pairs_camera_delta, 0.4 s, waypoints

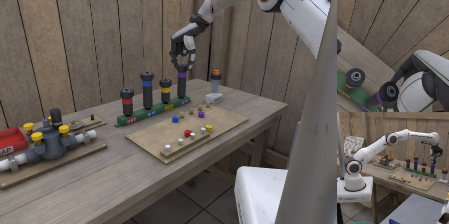R 61 -213 1081, -1 91 42, -74 -29 61, 33, tips 20 28 177, 21 101 178, 9 63 99, -14 59 88, -30 57 79. Base. Camera 1218, 1 -91 -41

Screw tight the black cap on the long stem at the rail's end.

position x=+0 y=+0 z=+0 rotation rx=-0.6 ry=+0.2 rz=-0.4 grip=-9 thumb thumb_x=-26 thumb_y=+7 thumb_z=+0 index index_x=+25 index_y=-7 index_z=+0 middle middle_x=+0 middle_y=+0 middle_z=-1 ring ring_x=+0 ring_y=+0 ring_z=+0 little little_x=+0 little_y=+0 little_z=-1 | base forward=+0 left=+0 turn_left=+0.0
